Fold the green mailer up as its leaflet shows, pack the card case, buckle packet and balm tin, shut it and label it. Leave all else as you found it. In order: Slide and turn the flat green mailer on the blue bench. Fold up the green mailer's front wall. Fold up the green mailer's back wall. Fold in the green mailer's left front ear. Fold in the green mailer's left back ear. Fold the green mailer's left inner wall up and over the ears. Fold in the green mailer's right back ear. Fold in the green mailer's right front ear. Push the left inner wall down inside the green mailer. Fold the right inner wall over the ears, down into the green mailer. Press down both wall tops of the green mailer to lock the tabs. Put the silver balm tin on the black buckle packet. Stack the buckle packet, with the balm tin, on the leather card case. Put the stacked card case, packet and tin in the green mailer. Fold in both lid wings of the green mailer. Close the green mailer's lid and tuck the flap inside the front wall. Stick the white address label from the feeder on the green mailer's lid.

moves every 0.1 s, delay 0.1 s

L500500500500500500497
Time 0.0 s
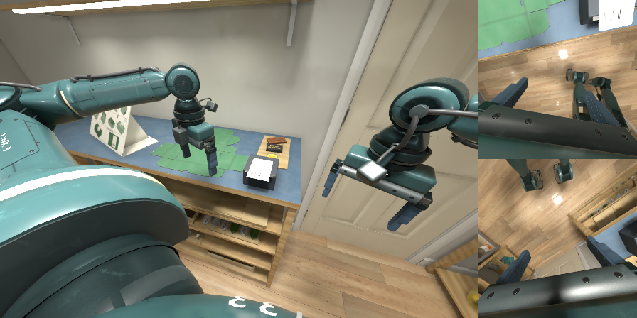C536 R565569301500600500425500567110e606512238 L473568336500600499575500434110e403523313 E542536

R504500498500505500500 L506500508504503497500
R509500494500512500500 L516499519510508491496
R516500490500521500500 L527498533518514486500
R522500487500528500500 L535498544525520483496
R525500485500532500500 L539498548529524483500
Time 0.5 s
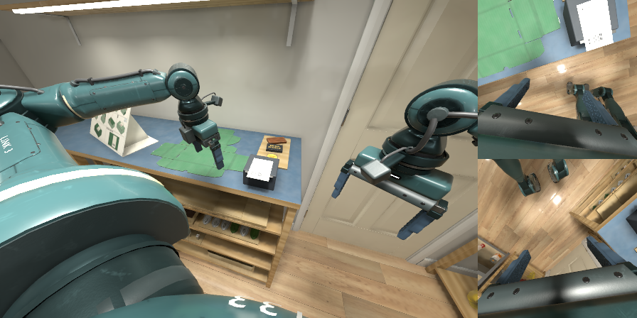C536 R569569298500600500442500581110e608512235 L481568346515597516565503424099e403524313 E542536

R526500484500533500497 L539497546531526484497
R526500484500533500500e511494476 L537496539533526487500
R526500484499533500500 L535494531533526489496
R526500484499533500500 L535494519533527491500
R525500485500533500500 L535494508533527493497
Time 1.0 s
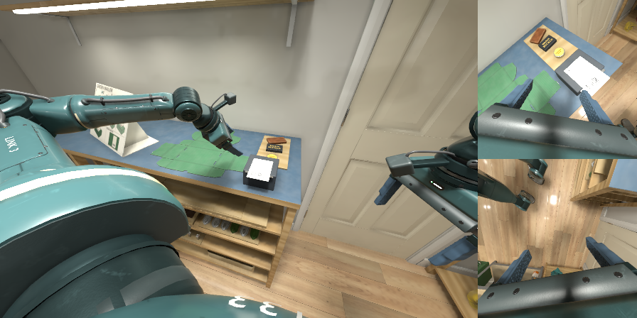C536 R583569290500600500499500600107e614510223 L501566366553570548529538412092e402526313 E542536

R524500485500533500500 L537496495533528494500
R523500486500533500497 L538497484532528495497
R522501487500533500500e503495482 L540499475532528496500
R521501488500534500500 L544501470533528497496
R520501489499534500500 L547503467534528498500
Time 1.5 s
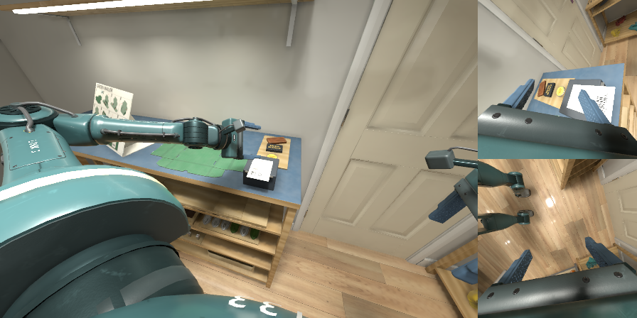C536 R596569283500600501557500582104e618509212 L521565360583535544496582443082e403531316 E542536

R519502490499533500500 L549504468534527498497
R518502490500534499500 L548505467534527499500
R516502490500534499497 L544505467534527500497
R514502492500530500500 L536504469531525500500
R511502494500525500500 L526503475526522501500
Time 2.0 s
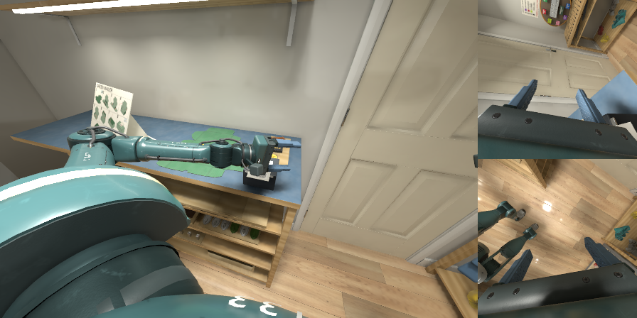C536 R605570277500600500594500534101e620508205 L545567343598514512485599507076e416549328 E542536

R509502496500522500500e499496495 L519504479522520502500
R509502496500523500500 L516504479522521503497e521486514
R510502495500527500500 L515507475526526506500e526484515
R511503494499531500497 L513510473530530509497
R512503494500533500500 L508510474531532512500
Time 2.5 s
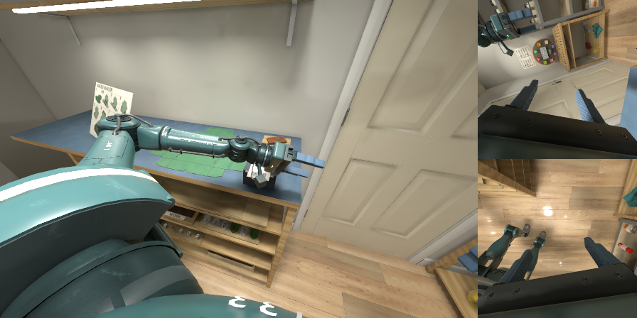C536 R610571275500600500599500488101e620507201 L555569330595523477494583555070e428544336 E542536

R511503495500533500500 L503510478531532514500
R511503495500533499500 L499509481531532515500
R511503495500533499500e499495496 L497508484531531517495
R511503495500533500500e499495496 L494506487531529519500
R509503495500530500500e499497496 L491504489531528520500
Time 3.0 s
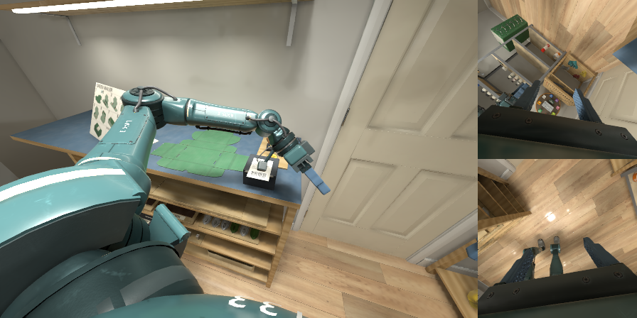C536 R616573272500600500574500433098e620507198 L555574320560566455521542588065e446530342 E542536

R507503496500522500500e499499497 L489502491531527520500
R504501498500513500500 L488500494531527520496
L487497497531526521500
R500500500500501500500 L488496499528522519500
R500500500 L491496500521516514500
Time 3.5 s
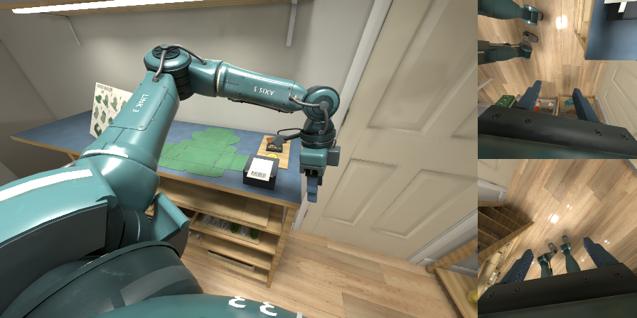C536 R619573271500600500552500415098e619506197 L549574317512598485556506582061e468510339 E542536

L494497500513510509500
hold
L499500500
hold
hold
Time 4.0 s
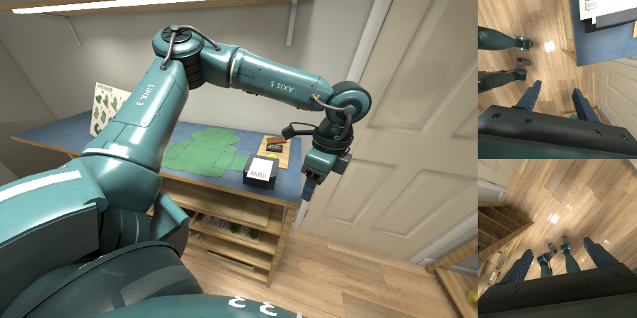C536 R619573271500600500552500415098e619506197 L547573318500600500566500575061e476503335 E542536

L500500499500500500500 B501501502
B502503508
B505507517
B507512527
L500501502 B510517537
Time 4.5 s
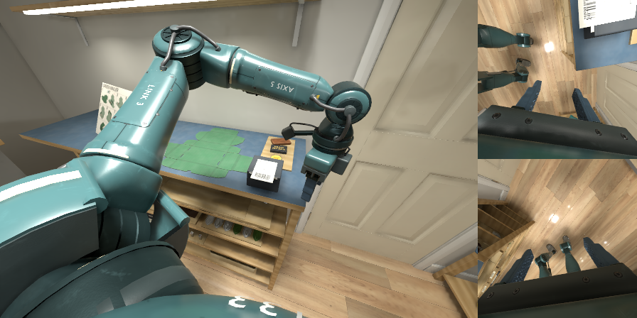C536 R619573271500600500552500415098e619506195 L546573317500600500566500575061e477503335 E542536

B512521546
B515524553
B516528560
B518531567
B519533572
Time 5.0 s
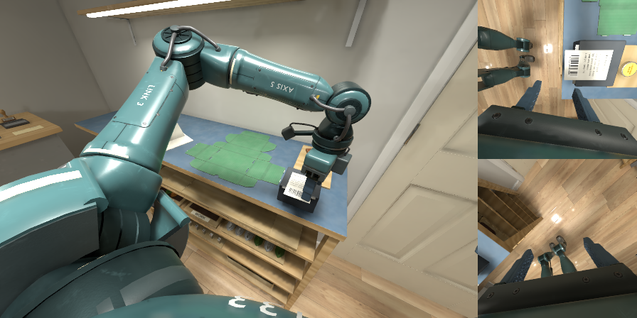C536 R619574271500600500552500415098e619506192 L547574318500600500566500575061e479503334 E542536

B520535577
B520536580
B520537582
B521538583
B521538583
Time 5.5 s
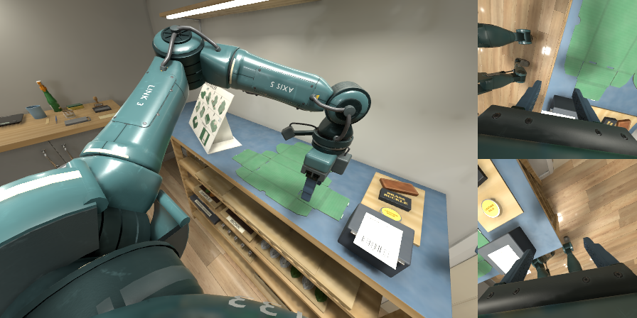C536 R619573271500600500552500415098e619506191 L547574318500600500566500575061e480503334 E542536

B521537581
B520536579
B519535576
B518532570
B517529563
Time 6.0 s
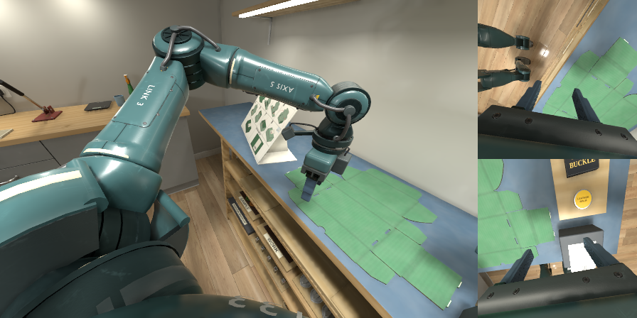C536 R619573271500600500552500415098e619506192 L547574317500600500566500575061e479503333 E542536

B515526557
B513522549
B511518541
B509514532
B506510522
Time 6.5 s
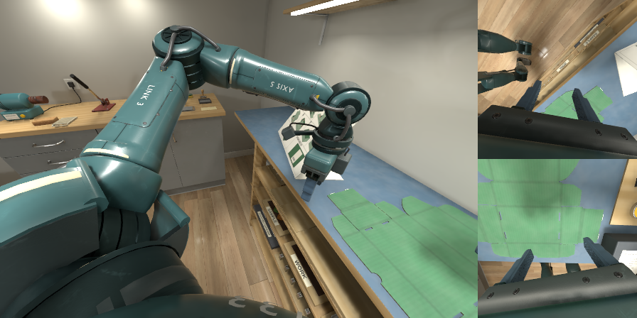C536 R619573271500600500552500415098e619506194 L547574317500600500566500575061e477503334 E542536

B503505512
hold
hold
hold
hold
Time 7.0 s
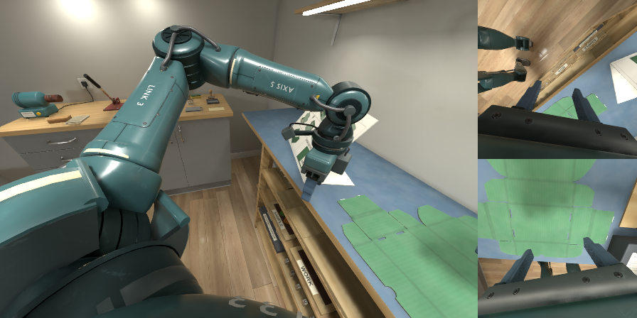C536 R619573271500600500552500415098e619506197 L547573318500600500566500575061e475503335 E542536

hold
hold
hold
E494501
E475504
E444509
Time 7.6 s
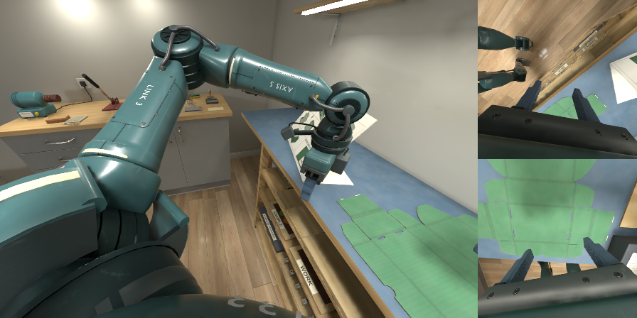C537 R618573272500600500553500415098e620506198 L546573318500600500565500576061e474503335 E541536

E410514
E380518
E360521
E354522
E359522
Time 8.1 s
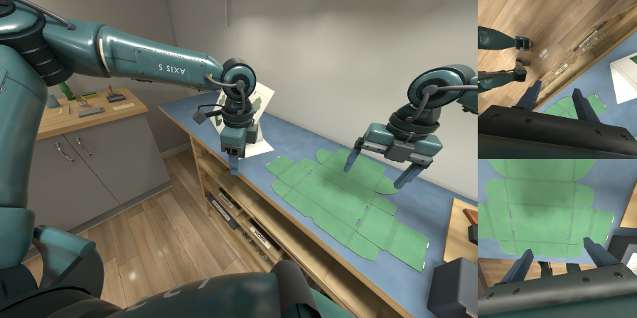C541 R579571325500600500589500454098e617504263 L492572328500600500517500599061e423501306 E510541

E378519
E407514
E444509
hold
hold
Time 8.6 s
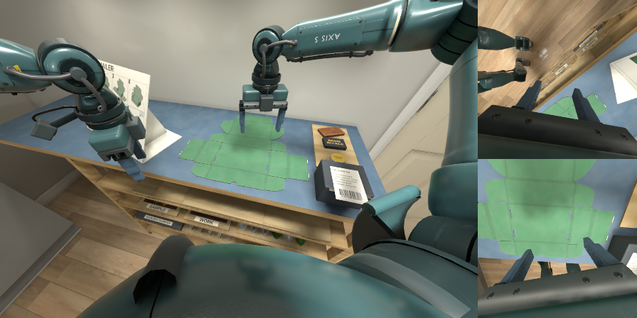C546 R517569351500600500600500507098e582502318 L442570309500600500464500593061e393500254 E479546

hold
hold
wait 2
R499511506 L511504501505505499500
R499524513500501500500 L523509501511510498500
R498539519e492525514 L536514501516515498500
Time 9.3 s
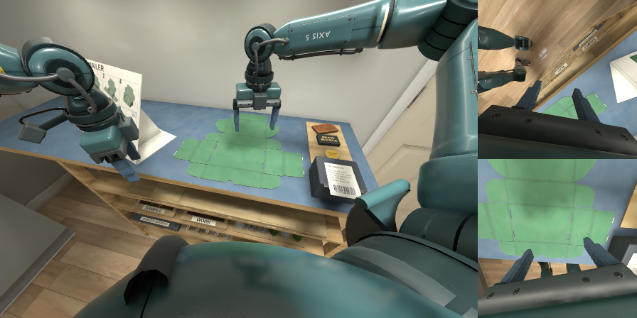C546 R514571353500600500600500509098e580502320 L442570308501600503464498593061e393500253 E478546

R498549522500501500500 L544517502520518497500
R498555519 L549519502522520496500
R499553514 L549520501522520496500
R499540507 L549522500522520496500
R500524503 L547524500521520496500
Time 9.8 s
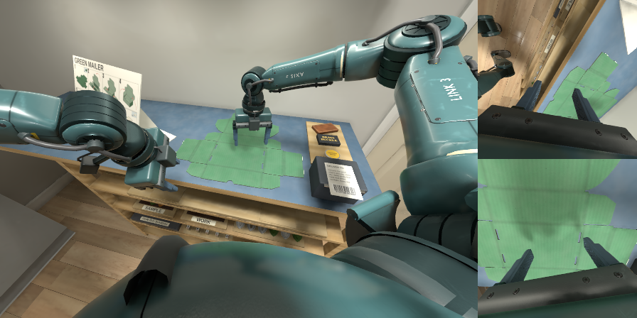C546 R513595362500600499600500507098e574516327 L464579309511593535493465594061e396501257 E478546

R500514501 L542527500519518497500
R500514500500501500500 L535531500516515497500e512537527
R499512500 L521528501509509498500
R500509500 L507522501504503499500
R500510500500500500500 L500513502
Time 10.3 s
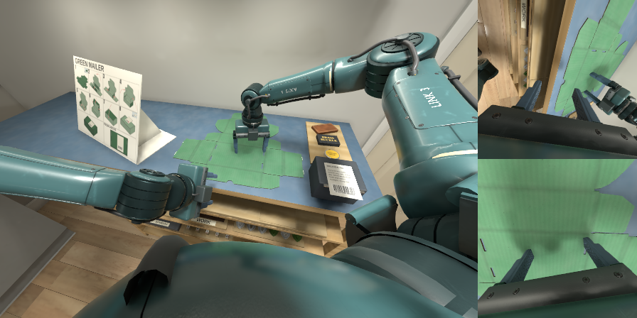C546 R513604363500600500600500507098e572520329 L483593310528578555516439578061e402515271 E478546

L499506501
hold
hold
hold
hold
L499501503
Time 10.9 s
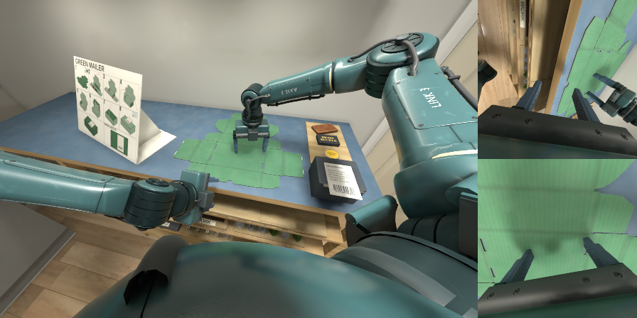C546 R513604363500600501600500507098e573520329 L483597310529577556516438577061e401519272 E478546

L499501504
hold
hold
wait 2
R500511499e501507501
R498511494e503510501 L499501501
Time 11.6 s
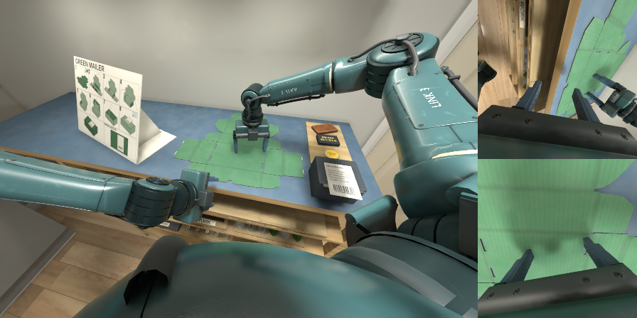C546 R513604363500600501600500506098e573520329 L483597310529577556516438577061e401519272 E478546

R495511488e502508501 L498501501
R492511479e500505501
R490511473 L498500500
R491511470
R491512470498500500497 L499501501
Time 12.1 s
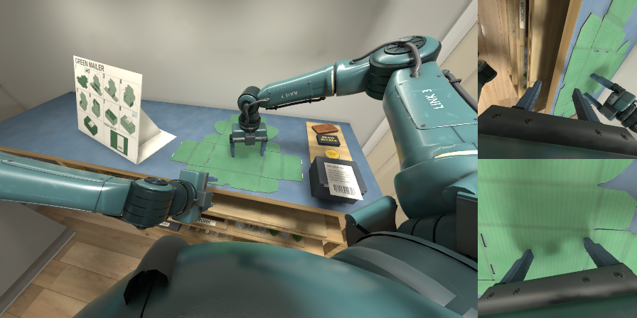C546 R510603356500600502600500506098e574521328 L482597310529577556516438577061e401519271 E478546

R491511470 L499501500
R491512470 L499501500499500499500
R493512475 L499500500
R496512481 L499500501
hold
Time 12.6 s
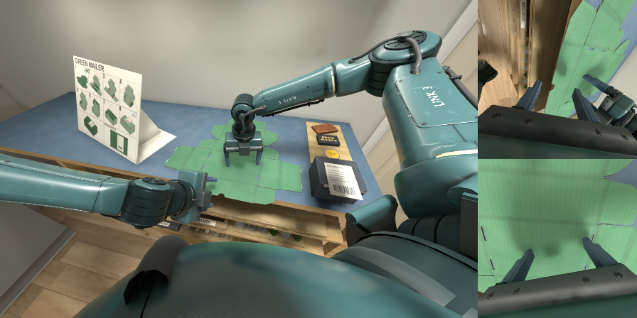C546 R505603345500600502600500507096e572519328 L482597310529578556515439577061e400519270 E478546

R500512492
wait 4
L500500500
L501500499
hold
L500501500
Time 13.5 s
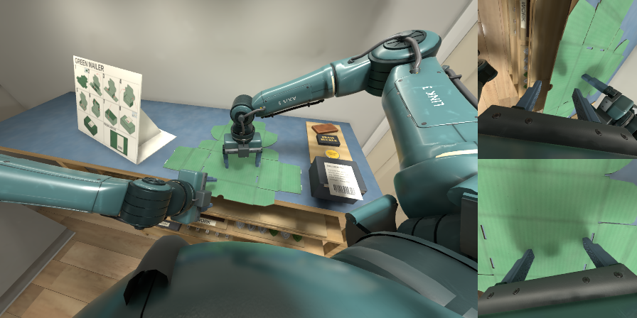C546 R505604344500600502600500507095e572519328 L482597310529578556515439577061e400519270 E478546

hold
hold
R501510496 L499505504500501500500
R501509497 L497510508500502501500
R500508499 L497514512500502501500
R500507500 L498517515500502500500
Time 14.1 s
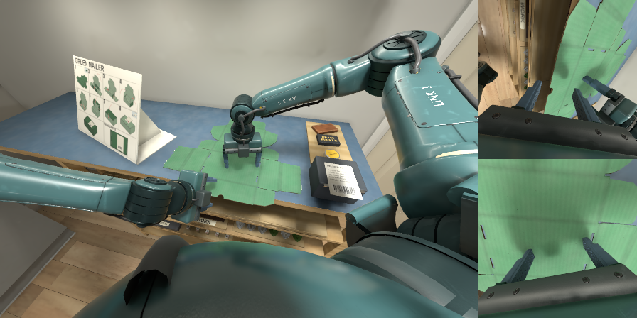C546 R505603344500600501600500507095e572519328 L481599312530578555517439577061e400521271 E478546

R500506500 L501518517e504509506
L502516517500501500487
L503505512
L501494505500500500476
L500488502
